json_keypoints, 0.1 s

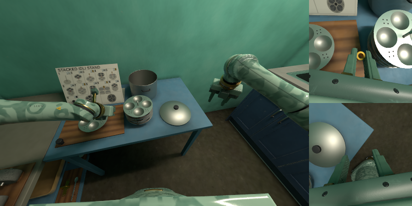R 486 -333 243, 14 -11 -98, -51 -86 2, 50. L 503 227 174, 64 -9 -77, -14 -99 0, 16. Base. Head -2 47. Camera 129 -3 624, 68 -2 -73, -3 -100 0
{"right": {"points": [469.3, -320.1, 361.0, 503.3, -303.0, 242.0, 468.1, -363.2, 243.8]}, "left": {"points": [426.1, 237.1, 265.8, 500.2, 209.1, 173.8, 505.1, 244.6, 173.9]}, "base": [0.0, 0.0, 0.000], "head": [-0.034, 0.821]}

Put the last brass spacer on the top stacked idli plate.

{"right": {"points": [469.2, -320.2, 360.7, 503.3, -303.1, 241.7, 468.0, -363.2, 243.4]}, "left": {"points": [429.3, 189.4, 279.4, 502.4, 162.3, 187.6, 506.9, 181.8, 187.6]}, "base": [-0.1, 0.1, 0.000]}
